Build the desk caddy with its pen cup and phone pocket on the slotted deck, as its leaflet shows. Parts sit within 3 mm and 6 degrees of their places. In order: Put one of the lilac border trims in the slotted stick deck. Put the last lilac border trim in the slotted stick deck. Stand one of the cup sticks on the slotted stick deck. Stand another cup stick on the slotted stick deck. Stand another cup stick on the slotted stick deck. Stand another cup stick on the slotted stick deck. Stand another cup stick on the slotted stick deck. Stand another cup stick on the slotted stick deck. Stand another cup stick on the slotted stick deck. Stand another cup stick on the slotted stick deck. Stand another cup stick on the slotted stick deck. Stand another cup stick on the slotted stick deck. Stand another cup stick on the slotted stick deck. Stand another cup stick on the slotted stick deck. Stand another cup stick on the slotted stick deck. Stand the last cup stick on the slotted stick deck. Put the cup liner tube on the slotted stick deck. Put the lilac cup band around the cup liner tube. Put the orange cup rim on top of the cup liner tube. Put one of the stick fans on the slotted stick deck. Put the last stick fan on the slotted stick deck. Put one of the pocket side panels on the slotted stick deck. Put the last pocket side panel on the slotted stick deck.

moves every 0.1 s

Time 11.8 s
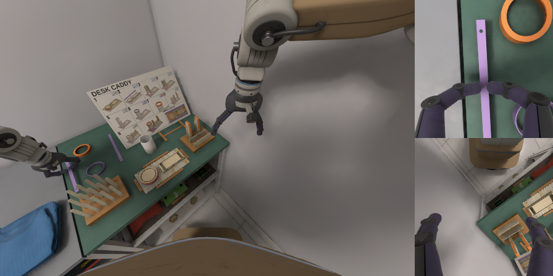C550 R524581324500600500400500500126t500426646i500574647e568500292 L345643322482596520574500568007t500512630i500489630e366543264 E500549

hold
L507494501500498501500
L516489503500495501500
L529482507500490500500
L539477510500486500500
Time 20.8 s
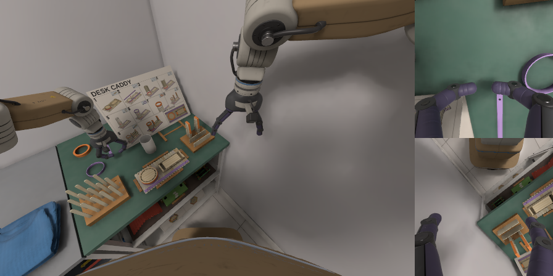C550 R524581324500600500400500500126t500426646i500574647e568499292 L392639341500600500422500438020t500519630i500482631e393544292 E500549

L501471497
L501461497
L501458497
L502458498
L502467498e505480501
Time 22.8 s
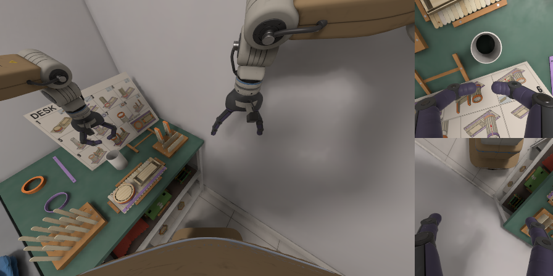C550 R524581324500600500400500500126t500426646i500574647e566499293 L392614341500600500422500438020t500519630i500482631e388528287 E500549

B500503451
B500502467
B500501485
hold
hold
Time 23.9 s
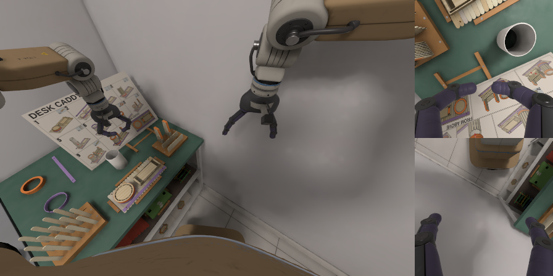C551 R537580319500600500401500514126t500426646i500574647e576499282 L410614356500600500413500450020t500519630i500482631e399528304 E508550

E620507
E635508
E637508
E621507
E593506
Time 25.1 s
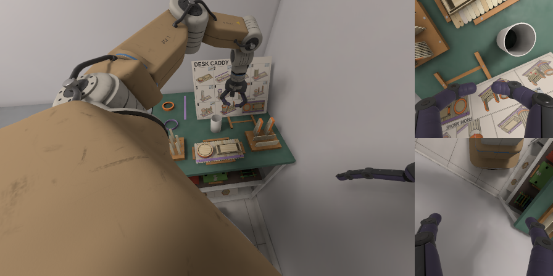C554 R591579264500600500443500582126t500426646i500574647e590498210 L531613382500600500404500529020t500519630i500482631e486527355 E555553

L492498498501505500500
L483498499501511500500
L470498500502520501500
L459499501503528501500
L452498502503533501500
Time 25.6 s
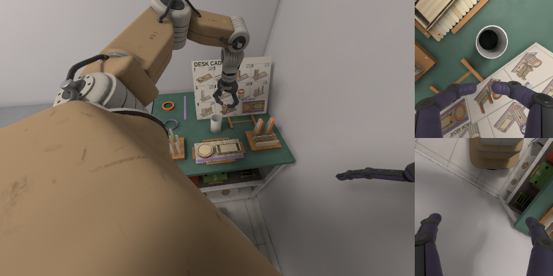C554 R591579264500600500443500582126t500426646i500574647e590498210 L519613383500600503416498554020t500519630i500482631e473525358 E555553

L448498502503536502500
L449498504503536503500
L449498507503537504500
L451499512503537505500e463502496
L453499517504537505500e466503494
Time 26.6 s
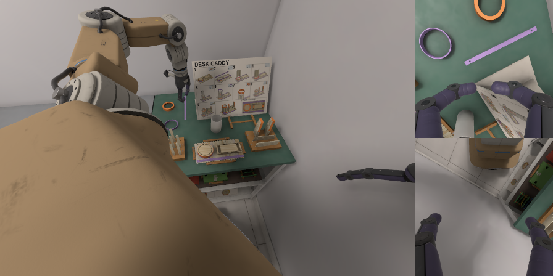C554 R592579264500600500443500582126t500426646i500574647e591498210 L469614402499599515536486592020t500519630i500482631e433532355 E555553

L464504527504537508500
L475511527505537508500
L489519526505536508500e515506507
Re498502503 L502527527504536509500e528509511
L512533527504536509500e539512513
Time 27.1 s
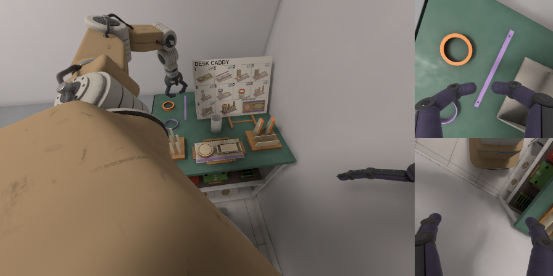C554 R592579264500600500443500582126t500426646i500574647e591498210 L459622417497598522587491548020t500519630i500482631e437535356 E555553

L516536524504533508500e541518511
L516534519504529507500e539524508
L510524510502518504500e527521502
L505514502
hold
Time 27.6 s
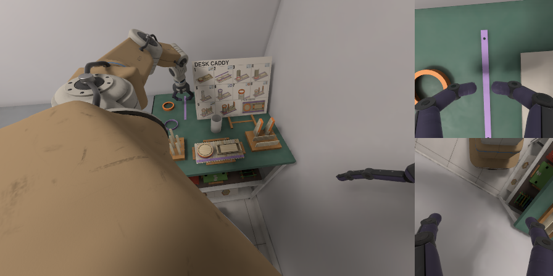C554 R592579264500600500443500582126t500426646i500574647e591498210 L464638425497597526600500510020t500519630i500482631e452544359 E555553

L501500498
L500499498501500500500
hold
hold
L501503497
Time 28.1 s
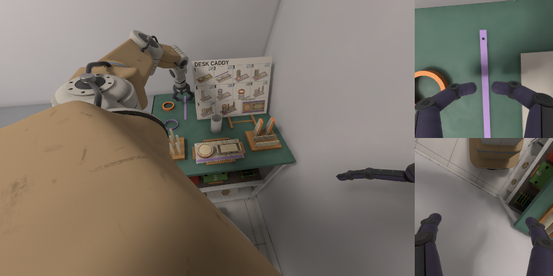C554 R592579264500600500443500582126t500426646i500574647e591498210 L464638426497596526600500510020t500519630i500482631e452544359 E555553

L501509497
L501514498
L500516498
L500512497
L500506497
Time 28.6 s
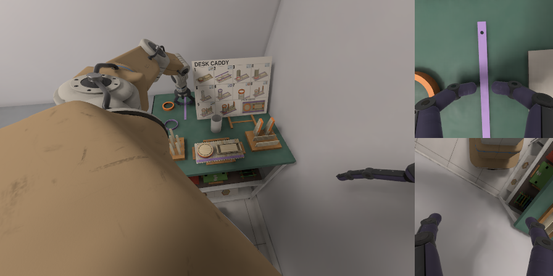C554 R592579264500600500443500582126t500426646i500574647e591498210 L464646425497596526600500510020t500519630i500482631e456550359 E555553

L500501498
hold
L500500498t500500501
hold
hold
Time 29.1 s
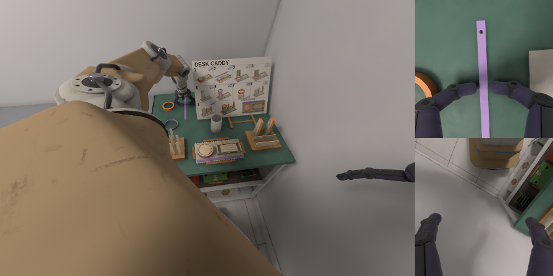C553 R592579264500600500443500582126t500426646i500574647e591498210 L464647426498596527600500510018t500518629i500483630e456551359 E555553

Lt500496501i500504501
hold
Li500504501
Lt500497501i500504501
Li500504501
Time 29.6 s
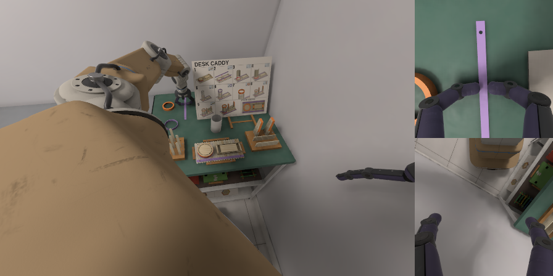C553 R592579264500600500443500582126t500426646i500574647e591498210 L465647426498596527600500510008t500512629i500488630e456551359 E555553

Lt500498501i500504501
Lt500502501i500500501
Lt500500499i500502499
Lt500499499i500504498
L499497497t500498499
L499494497
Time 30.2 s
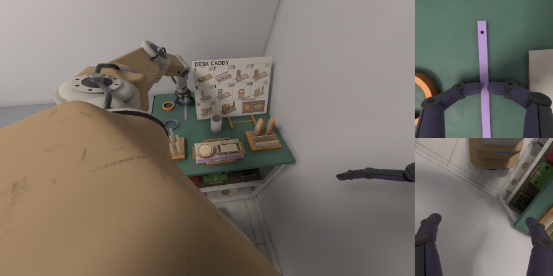C554 R592579264500600500443500582126t500426646i500574647e591498210 L464646426497596526600500510007t500513629i500489630e456550359 E555553

L499489497t500497499i500504498
L500486497t500498499i500503499
L500487497i500502499
L499490498
L500494498
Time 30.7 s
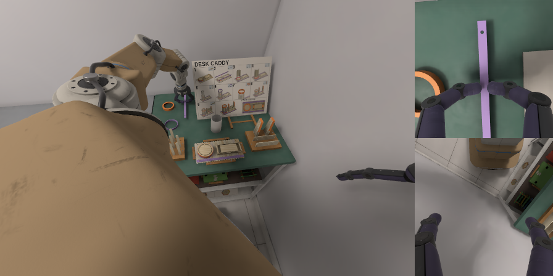C554 R592579264500600500443500582126t500426646i500574647e591498210 L464642426497596527600500510007t500513629i500489630e453547359 E555553

hold
hold
hold
L495493495500497500500
L488488491500494500500
L478480486500489500500
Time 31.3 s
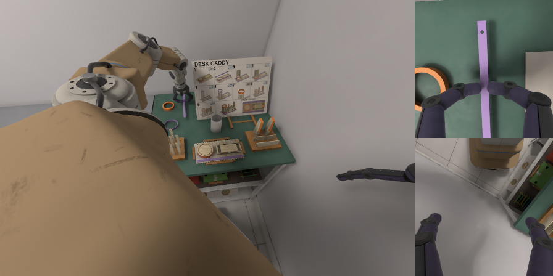C554 R592579264500600500443500582126t500426646i500574647e591498210 L462640424496596526599500514007t500513629i500489630e450544359 E555553

L470473481500485500500
L467468477500482500500
L469469472500480500500
L481474462499477500500i500503499
L496480454499475500500t500498499
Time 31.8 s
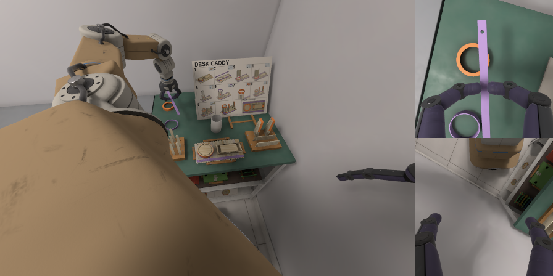C554 R592579264500600500443500582126t500426646i500574647e591498210 L448625411488596524588499547007t500512629i500489630e428538352 E555553

L511489452499477501500t500497499i500504498
L520495453499480501500i500505498
L520498462499485501500
L515499471498488500500
L513500476498490500500i500505497e510497506
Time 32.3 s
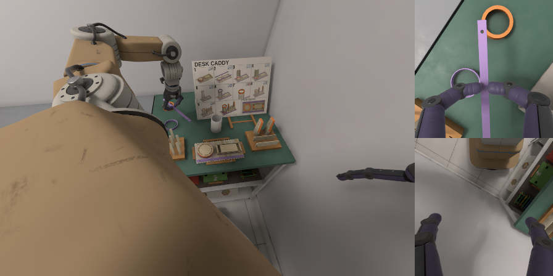C554 R592579264500600500443500582126t500426646i500574647e591498210 L455623390481596519569499573006t500512630i500490631e427538352 E555553

Re499501502 L513499476499491500500e513491506
L517498469499488500500e517487507
L523497459500483500500i500504498e526484510
L529500456500480500500e536484513
L534505459499480500500i500505497e546486513
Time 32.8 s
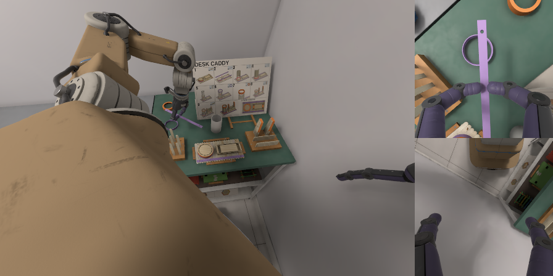C554 R592580264500600500443500582126t500426646i500574647e591499210 L466624373476596514548499588006t500513630i500490630e438532356 E555553

L538510465498480500500e553490512
L542513470499480500500e558496509
L546515473499480499500e557502505
L547517475499480499500e556509500
L547517476499481499500e552510497
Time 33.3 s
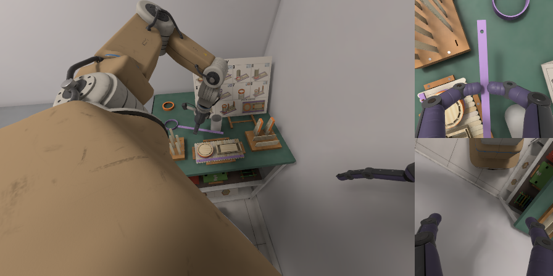C554 R591579264500600500443500582126t500426646i500574647e590498210 L488631358472596505513499599006t500513630i500490630e467530360 E555553

L546517476499481499500
L538517479499484499500
L528517485500488499500
L515514491500493499500i500504498
L505509496
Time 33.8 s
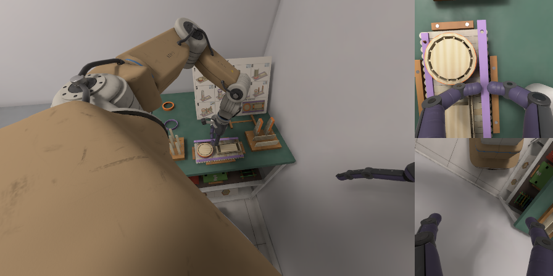C554 R591579264500600500443500582126t500426646i500574647e590498210 L506641349472596497487500599006t500513630i500490630e485538356 E555553

L501504498t500498499i500503499
hold
hold
hold
L499498499
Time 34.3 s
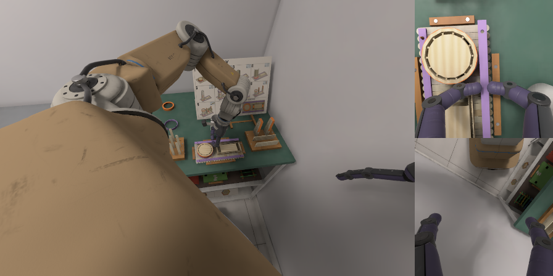C554 R591579264500600500443500582126t500426646i500574647e590498210 L506642349473596497487500599006t500513630i500490631e485539356 E555553

L499499499500500499500
L499499499501500497500
L499499499501500496500
L499500499
L499501499500500499500
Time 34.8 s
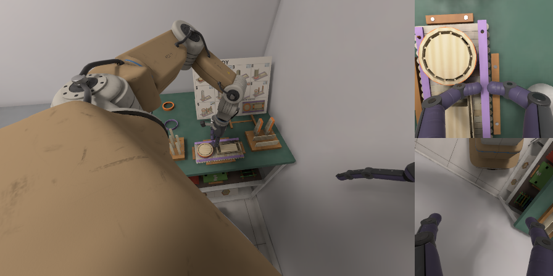C554 R591579264500600500443500582126t500426646i500574647e590498210 L506643349477597497487500599006t500513630i500490631e483539357 E555553

hold
L500500499
L500502499
L500503499
L499502498
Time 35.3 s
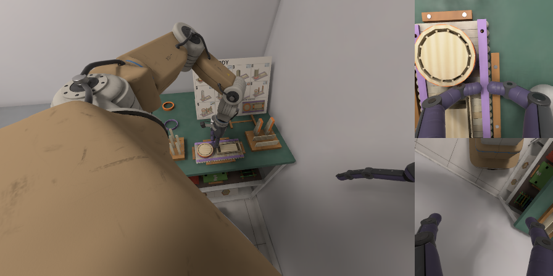C554 R591579264500600500443500582126t500426646i500574647e590498210 L506644349477597497487500599006t500513630i500490631e483540357 E555553

L499501498
hold
hold
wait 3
L499499500
hold
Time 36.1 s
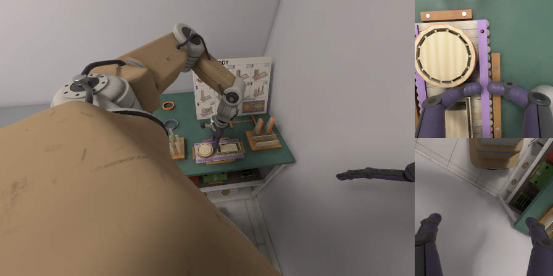C553 R591579264500600500443500582126t500426646i500574647e590498210 L506645350477597497487500599006t500512630i500490631e483540357 E555553

hold
Li500503498
L500500499t500499499i500501499
L500499499t500501500i500499500
L500498498t500503500i500498500
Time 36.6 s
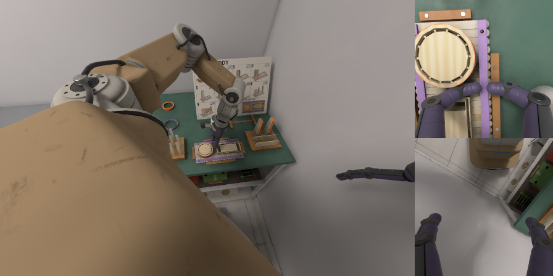C553 R591579265500600500443500582126t500426646i500574647e590498211 L506645350477597497487500599007t500512629i500489631e483540357 E555553

Lt500505501i500495500
L499496499t500507501i500494500
L499491499t500506501
L500485498t500502500i500497500
L500476498
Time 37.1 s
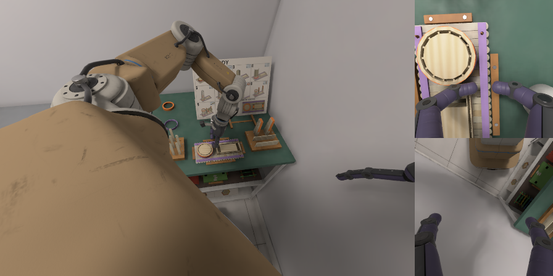C554 R591579264500600500443500582126t500426646i500574647e590498210 L506642350477597497487500599020t500519630i500483631e482538357 E555553

L499470498
L499471498t500499500
L500477499
L500487499
hold
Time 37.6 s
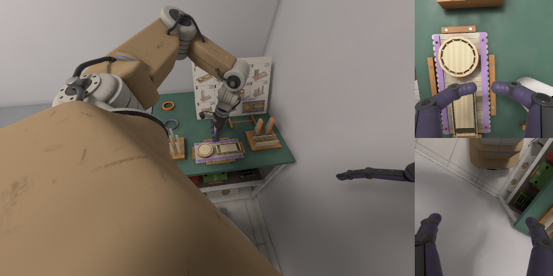C553 R591579264500600500443500582126t500426646i500574647e590498210 L506630350477597497487500599019t500518630i500483631e478532358 E555553

L500498499
hold
hold
Lt500506506i500493506
Lt500522514i500476515
Lt500540517i500456517
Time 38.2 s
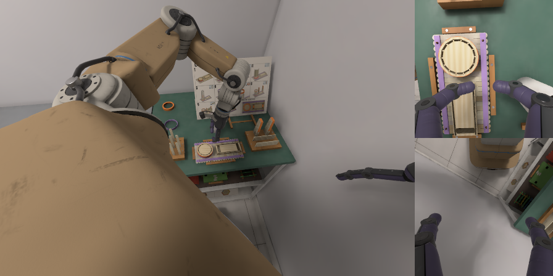C554 R591579264500600500443500582126t500426646i500574647e590498210 L506630350477597497487500599032t500525636i500476637e479532358 E555553

Lt500546511i500451510
hold
Lt500520498i500482498
Li500494498
hold
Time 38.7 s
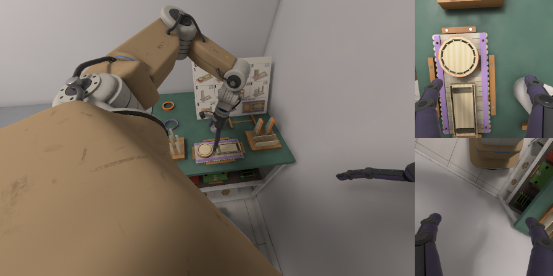C554 R591579264500600500443500582126t500426646i500574647e590498210 L506630350477597497487500599126t500573647i500427647e479532358 E555553

L499497498t500496500i500505500
L500492498t500487500i500511500
L500484499i500512500e500490499
L499471499t500490499i500510499e498480498
L499462498t500494499i500510499e496472497
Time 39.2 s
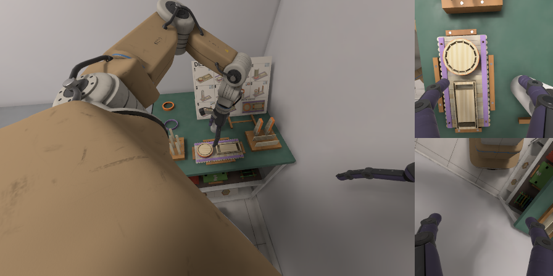C554 R591579264500600500443500582126t500426646i500574647e590498210 L506624350477597497487500599105t500561646i500439647e477527358 E555553

L500457498t500495500i500511500e496469495
L499459498t500495500i500512500e497469493
L500468499t500494500i500512500e499476493
L500479499t500493500i500512500
L499489498t500492500i500512500
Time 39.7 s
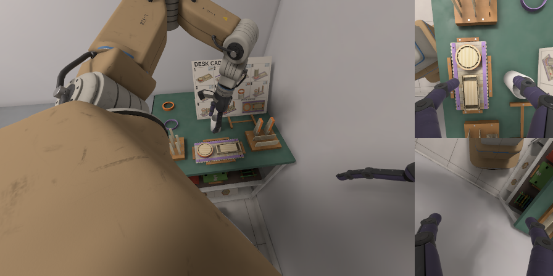C553 R591579264500600500443500582126t500426646i500574647e590498211 L506606350478597497487500599080t500552646i500456647e474513355 E555553

Lt500492500i500512500
Lt500492500i500512500
L500498499t500492500i500512500
Lt500492500i500512500
Lt500489500i500512500
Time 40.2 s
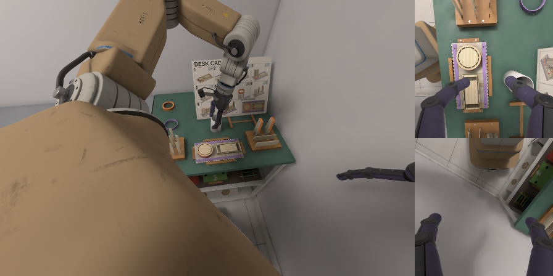C554 R591579264500600500443500582126t500426646i500574647e590498210 L506605350477597497487500599051t500540646i500473647e474513355 E555553

Lt500488500i500512500
Lt500488500i500505500 B498501503
Lt500488500i500505500 B492506514
Lt500488500i500504500 B482512530
L496499499t500499499i500503499 B472517546
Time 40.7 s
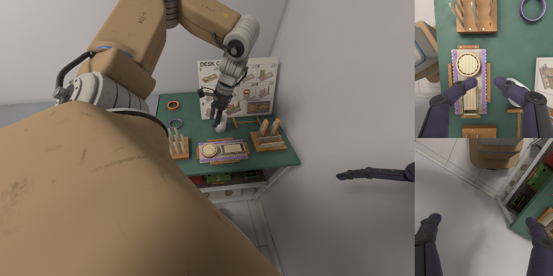C553 R590580264499600500443500582126t500426646i500574647e588498210 L505605350477597497487500599022t500522646i500483647e472513355 E555553

Lt500497498i500509497 B466521558
Lt500499500i500501500 B461524566
Lt500494500i500505499 B459526568
Lt500493499i500505498 B460525565
Lt500498501i500498501 B465521557
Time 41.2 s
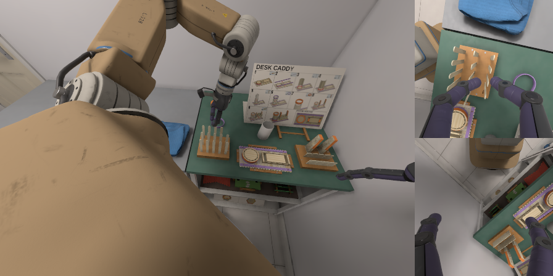C554 R591579264500600499443501582126t500426646i500574647e591498210 L506605349477597497487500599011t500517645i500490645e475513355 E555553

Lt500499500i500499500 B473517546
Lt500500501i500495502 B482512531
Li500497501 B492505513
hold
hold
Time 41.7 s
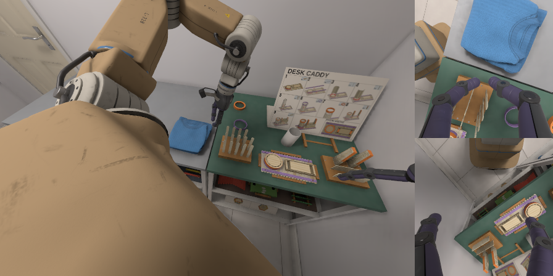C554 R592579264500600500443500582126t500426646i500574647e591498210 L507605349477597497487500599012t500515646i500486646e476513355 E555553

hold
hold
hold
hold
hold
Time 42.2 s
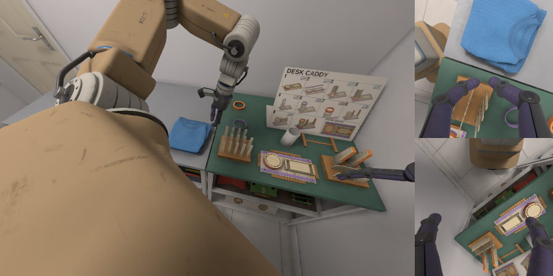C554 R591579264500600500443500582126t500426646i500574647e590498210 L506605350477597497487500599013t500515646i500486646e474513355 E555553

hold
hold
E498500
E482498
E452496
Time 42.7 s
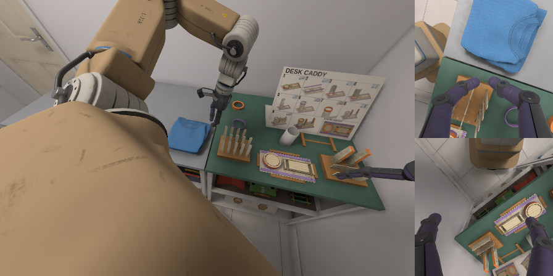C553 R591579266500600500441500581126t500426646i500574647e591498212 L504605350477597497486500599013t500515646i500486646e472513355 E554553

E418493
E394492
E387491
E402493
E435495
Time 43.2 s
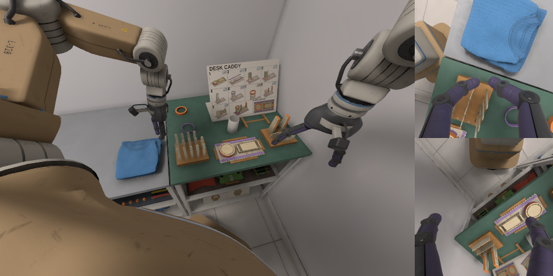C551 R562580304500600500410500543126t500426646i500574647e588499257 L446606336482597486440500580013t500515646i500486646e416514325 E525550

hold
hold
hold
hold
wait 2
L506499499501501499500
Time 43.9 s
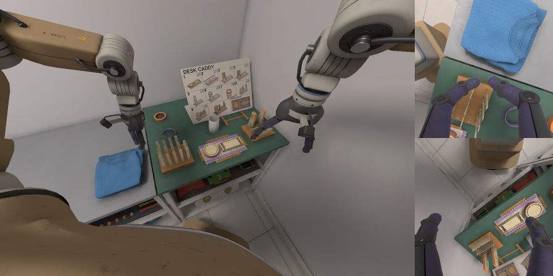C551 R553580311500600500405500532126t500426646i500574647e584499267 L434606329483597484431500572013t500515646i500486646e405514315 E519550

L514500499501503498500
L526501500502506497500
L537502501502509495500
L543503502503510494500
L547504503504511493500
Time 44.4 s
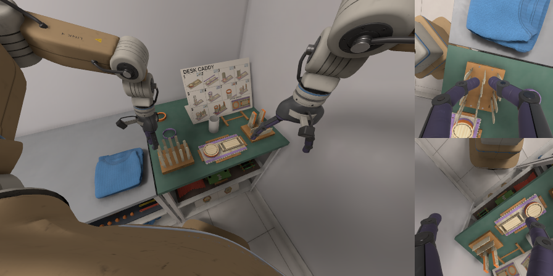C551 R553580311500600500405500532126t500426646i500574647e584499267 L449608330488599489441502580013t500515646i500486646e413514318 E519550

L548504503504511493500
L549504502504511494500e532500507
L547505502505511494500
L545507502505511494500
L531513501504508495500
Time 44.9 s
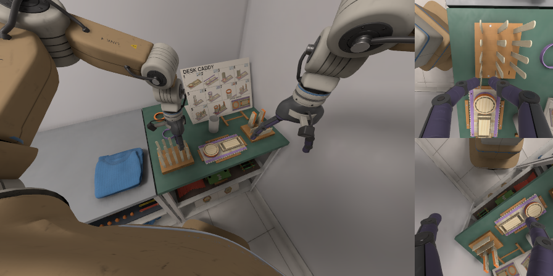C551 R553580311500600500405500532126t500426646i500574647e584499267 L474611333497600498458501591013t500515646i500486646e429516322 E519550

L517518500
L505516499501501499500
L500510499
L499504499
hold
